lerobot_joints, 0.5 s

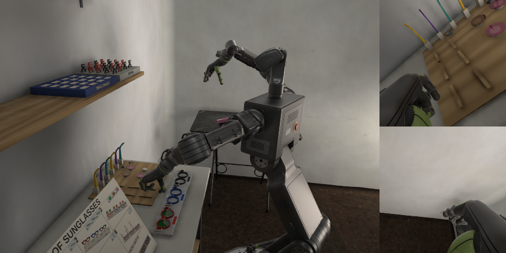R joints 118 43 -78 100 -95 97 -124, 481 -177 452, 0 0 -100, 100 0 0, 96, tips 15 -12 123, 21 106 124, 4 106 125, -13 107 122, -28 104 102. L joints 35 94 -68 125 28 -54 90, 358 438 55, 0 0 -100, -87 -49 0, 34, tips 15 -13 110, 15 -81 111, 6 -43 74, -10 -40 66, -21 -39 60. Torso joints 454. Base. Camera -480 1206 782, 60 -73 -34, -77 -64 1
{"right_j1.pos": 118.3, "right_j2.pos": 43.3, "right_j3.pos": -77.5, "right_j4.pos": 100.0, "right_j5.pos": -95.2, "right_j6.pos": 97.5, "right_j7.pos": -124.3, "right_grip.pos": 100, "right_thumb_x.pos": 14.9, "right_thumb_y.pos": -12.0, "right_thumb_z.pos": 123.1, "right_index_x.pos": 21.1, "right_index_y.pos": 105.6, "right_index_z.pos": 124.2, "right_middle_x.pos": 3.9, "right_middle_y.pos": 106.3, "right_middle_z.pos": 125.3, "right_ring_x.pos": -12.5, "right_ring_y.pos": 106.7, "right_ring_z.pos": 121.6, "right_little_x.pos": -28.2, "right_little_y.pos": 104.3, "right_little_z.pos": 102.2, "left_j1.pos": 34.7, "left_j2.pos": 93.6, "left_j3.pos": -68.3, "left_j4.pos": 125.4, "left_j5.pos": 28.4, "left_j6.pos": -53.7, "left_j7.pos": 90.5, "left_grip.pos": 36, "left_thumb_x.pos": 14.9, "left_thumb_y.pos": -12.8, "left_thumb_z.pos": 110.3, "left_index_x.pos": 15.2, "left_index_y.pos": -81.0, "left_index_z.pos": 111.0, "left_middle_x.pos": 6.3, "left_middle_y.pos": -43.3, "left_middle_z.pos": 73.9, "left_ring_x.pos": -10.1, "left_ring_y.pos": -40.3, "left_ring_z.pos": 66.0, "left_little_x.pos": -21.4, "left_little_y.pos": -39.0, "left_little_z.pos": 59.6, "t1.pos": 453.6, "forward.pos": 0.0, "left.pos": 0.0, "turn_left.pos": 0.0}

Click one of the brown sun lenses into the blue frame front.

{"right_j1.pos": 118.4, "right_j2.pos": 43.3, "right_j3.pos": -77.5, "right_j4.pos": 100.1, "right_j5.pos": -95.0, "right_j6.pos": 97.6, "right_j7.pos": -124.3, "right_grip.pos": 100, "right_thumb_x.pos": 14.9, "right_thumb_y.pos": -12.0, "right_thumb_z.pos": 123.1, "right_index_x.pos": 21.1, "right_index_y.pos": 105.6, "right_index_z.pos": 124.2, "right_middle_x.pos": 3.9, "right_middle_y.pos": 106.3, "right_middle_z.pos": 125.3, "right_ring_x.pos": -12.6, "right_ring_y.pos": 106.7, "right_ring_z.pos": 121.6, "right_little_x.pos": -28.2, "right_little_y.pos": 104.3, "right_little_z.pos": 102.2, "left_j1.pos": 45.8, "left_j2.pos": 71.4, "left_j3.pos": -64.2, "left_j4.pos": 107.6, "left_j5.pos": 35.3, "left_j6.pos": -65.5, "left_j7.pos": 76.6, "left_grip.pos": 36, "left_thumb_x.pos": 15.1, "left_thumb_y.pos": -12.1, "left_thumb_z.pos": 110.1, "left_index_x.pos": 15.1, "left_index_y.pos": -81.4, "left_index_z.pos": 110.9, "left_middle_x.pos": 6.3, "left_middle_y.pos": -43.3, "left_middle_z.pos": 74.0, "left_ring_x.pos": -10.2, "left_ring_y.pos": -40.6, "left_ring_z.pos": 65.8, "left_little_x.pos": -20.5, "left_little_y.pos": -39.1, "left_little_z.pos": 59.6, "t1.pos": 452.7, "forward.pos": 0.1, "left.pos": 0.0, "turn_left.pos": 0.0}
